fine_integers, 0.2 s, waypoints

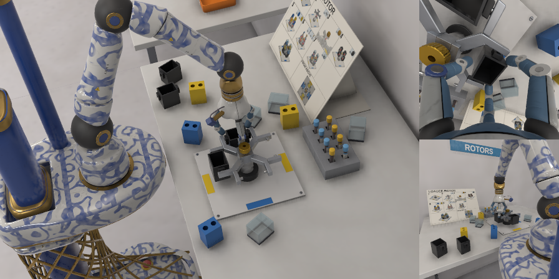R 447 -22 1000, -1 0 -100, 0 100 0, 69, tips 0 -42 146, 37 21 146, -37 21 146. Base. Camera 187 -1286 2358, 10 68 -73, 96 -26 -11
44735,-2176,99976,12,-31365,35,6876,0,-4175,14634,3721,2081,14633,-3735,2079,14618,0,0,0

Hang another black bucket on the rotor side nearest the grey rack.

44760,-2161,102033,13,-31372,34,7909,0,-4714,14611,4123,2357,14633,-4145,2354,14618,-1,-1,0
